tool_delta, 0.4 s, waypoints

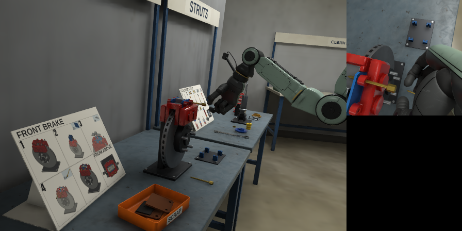R 166 222 1171, -73 61 -30, 30 68 66, 11, tips 22 35 129, 23 78 130, 8 52 89, -13 48 80. Base. Camera 1241, 2 22 97, 100 -9 0

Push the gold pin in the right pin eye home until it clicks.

R496500498498503499499t501500500i500499500m500500499r500500500 B500500500
